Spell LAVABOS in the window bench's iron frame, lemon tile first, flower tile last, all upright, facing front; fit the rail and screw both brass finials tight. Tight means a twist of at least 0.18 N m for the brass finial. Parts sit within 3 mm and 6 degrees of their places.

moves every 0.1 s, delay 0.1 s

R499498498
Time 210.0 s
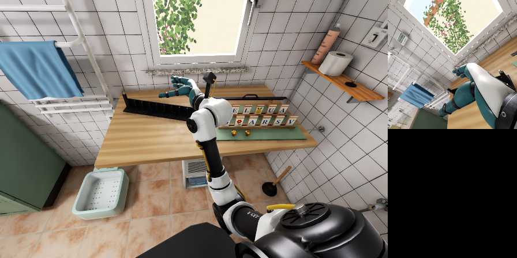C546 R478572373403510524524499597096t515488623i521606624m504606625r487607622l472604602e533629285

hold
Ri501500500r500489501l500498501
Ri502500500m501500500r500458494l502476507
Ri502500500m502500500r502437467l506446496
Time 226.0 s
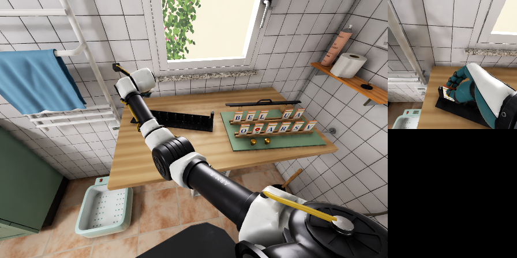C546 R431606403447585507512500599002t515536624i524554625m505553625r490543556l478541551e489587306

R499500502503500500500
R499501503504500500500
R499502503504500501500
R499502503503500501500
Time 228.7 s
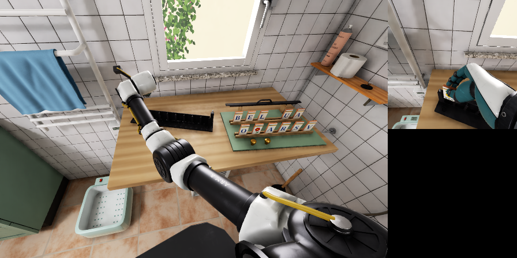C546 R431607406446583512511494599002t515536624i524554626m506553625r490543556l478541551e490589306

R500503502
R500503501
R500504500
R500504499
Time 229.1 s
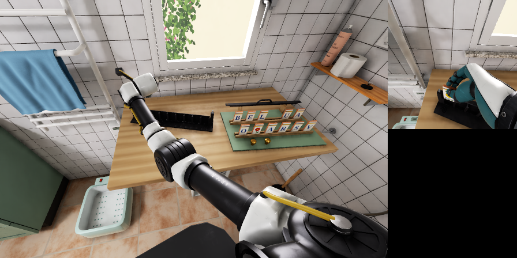C546 R431609407445583512511493599002t515536624i524554626m506553625r490543556l478541551e491589306

Rt499513496i498493497m500493497
R500501498
hold
hold
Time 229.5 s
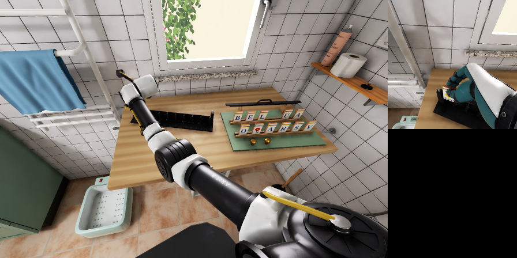C546 R431610407445583512511493599002t515536624i523554625m506553625r490543556l478541551e491589306

R500514499
R500528499
R500531498
R499518499
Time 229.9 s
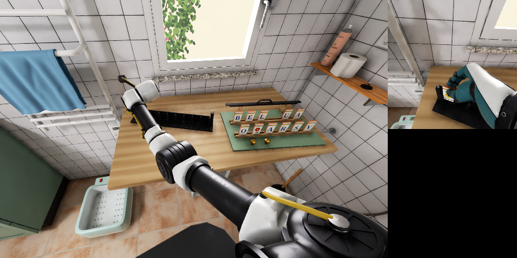C546 R431618407445583512511493599002t515536625i523554625m506553625r490543556l478541551e492591306

R500507499
hold
R500502499500500500500
hold
hold
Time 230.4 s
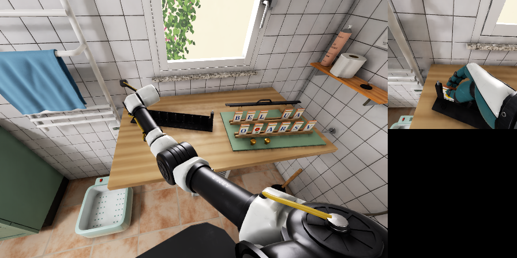C546 R431620407445582512511493599002t515536625i523554625m506552625r490543556l478541551e492592306

Rt500507498i500497499m500497498
R500501499t499500500i500499500m500499500
Rt500498500i500502500m500502500
Rt500496500i500504500m500504500
Rt500496500i500505500m500505500
hold
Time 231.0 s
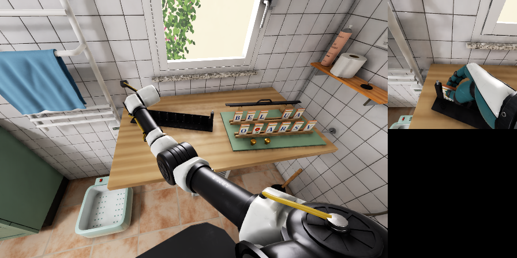C546 R431621407445583512511493599009t515532625i523556625m507555625r490543556l478541551e492592305

Rt500500499i500503500m500504500r500499501l500499501
Rt500502499m500503500r500500503l501498503
Rr500498506l501498505
R499497498r500499503
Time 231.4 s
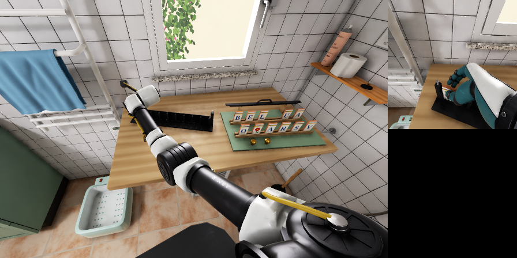C546 R431620407445583512511493599014t515531624i524560625m507560625r490543558l478540553e492592305

Rr500497504
Rr500498504l500500502
R500498498
Rl500500502
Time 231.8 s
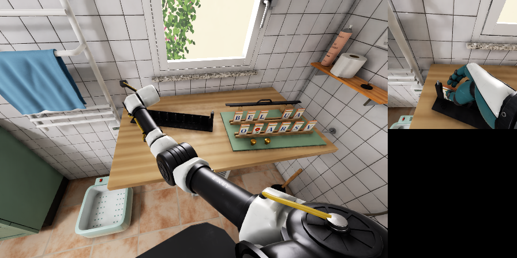C546 R431620406445583512511493599013t515532624i524560625m507560625r490539564l478539557e492592305

Rt500501500r500501501
R502487498t500497500i500504500m500504500r500501501l501500502
R506466498
R519457498500499500500r500500501
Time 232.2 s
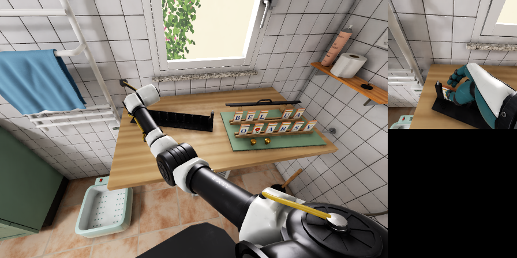C546 R432616406445583512511493599018t515530624i524563625m507563625r490540566l479539559e492592305

R538468497500498500500
R555487496499498500500
R562496496499497501500
R563497496499497501500
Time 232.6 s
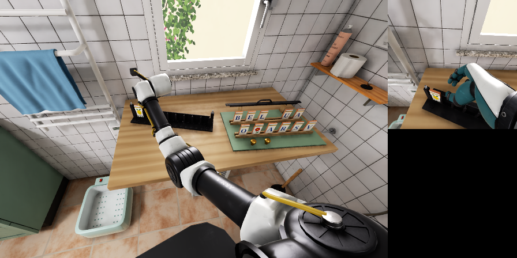C546 R449608406444582510509494599020t515529624i524564625m507564625r490540566l479539560e500600306

R563498496499497501500
R562498496
R562499496499497500500
R561498496499497500500
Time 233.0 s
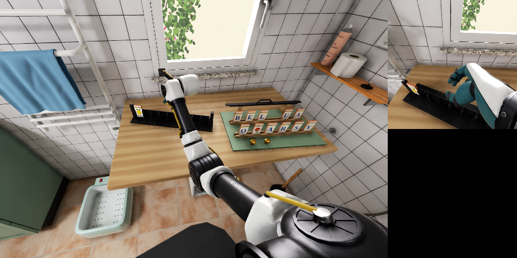C546 R473608405443582508506495600020t515529624i524564625m507564625r490540566l479539560e518609308

R562498497499497501500
R562498497499498501500
R562498496499497501500
R562497496
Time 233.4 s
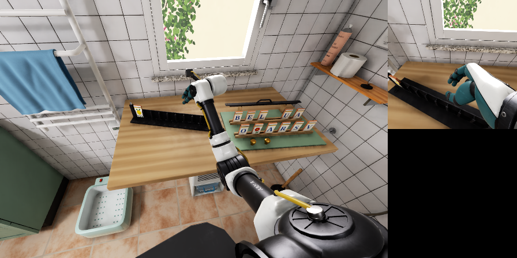C546 R497608404442581505503496600020t515529624i524564625m507564625r490540566l479539560e542611310

R562498496499497500500
R561498496499497501500
R561498496
R561497496500498501500
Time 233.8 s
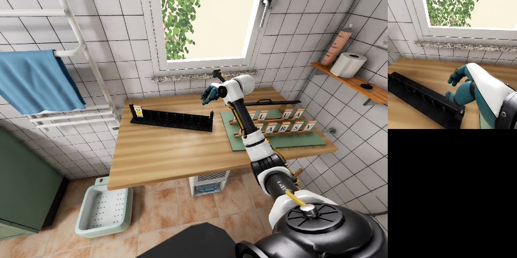C546 R520608403441581502499497600020t515529624i524564625m507564625r490540566l479539560e570606308

R561498496499498501500
R562498496499497501500
R562498496
R562498496500498500500
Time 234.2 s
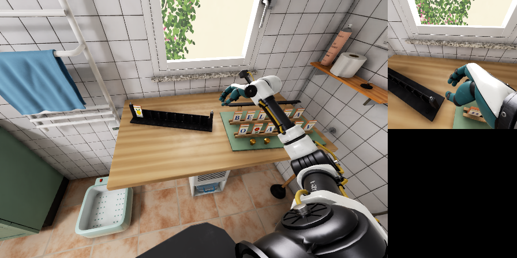C546 R544608403440580500496498600020t515529624i524564625m507564625r490540566l479539560e594590302

R562498496499498500500
R561497497499497501500
R562497497
R561497496500498501500
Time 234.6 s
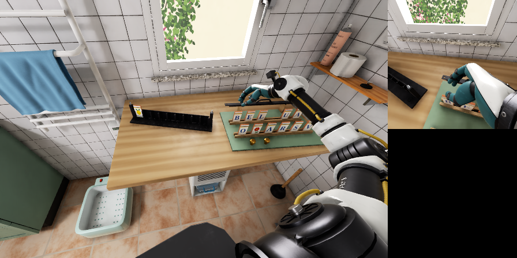C546 R568607402440580497493498600020t515529624i524564625m507564625r490540566l479539560e605574298

R562498496499498500500
R556498496499497501500
R545499496
R536499496
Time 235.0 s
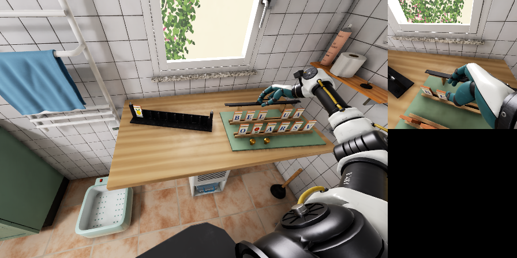C546 R590607402439579495490499600020t515529624i524564625m507564625r490540566l479539560e603572302

R531498496499499500500
R519499495
R506499496
R499499496500499499500
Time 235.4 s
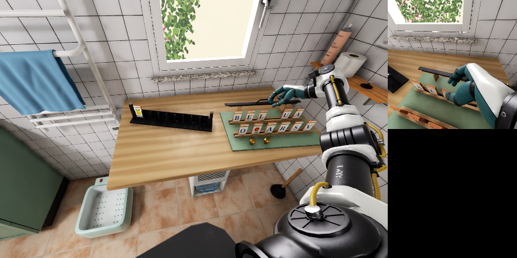C546 R598607401438579494489500599020t515529624i524564625m507564625r490540566l479539560e598572307

hold
hold
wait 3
R497498497
hold
